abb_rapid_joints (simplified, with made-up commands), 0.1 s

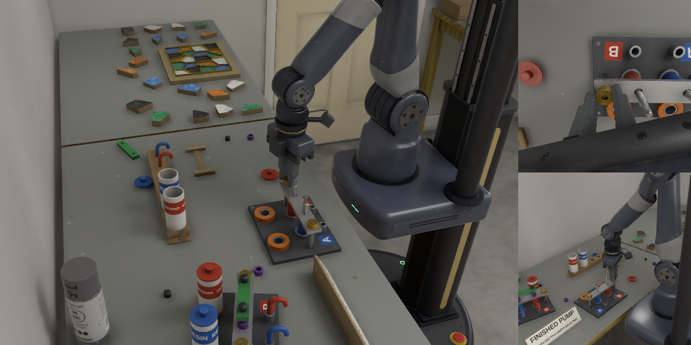R joints -7 15 123 0 43 169, 327 32 89, -1 0 -100, -30 95 0, 21. Torso joints 420. Base. Camera 702 975 808, -25 -78 -57, -96 30 2
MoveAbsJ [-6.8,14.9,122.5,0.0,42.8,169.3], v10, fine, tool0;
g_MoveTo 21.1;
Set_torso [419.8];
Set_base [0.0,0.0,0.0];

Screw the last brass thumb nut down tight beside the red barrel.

MoveAbsJ [-6.9,15.0,122.5,-0.1,42.8,156.7], v10, fine, tool0;
g_MoveTo 36.4;
Set_base [0.1,0.0,0.0];
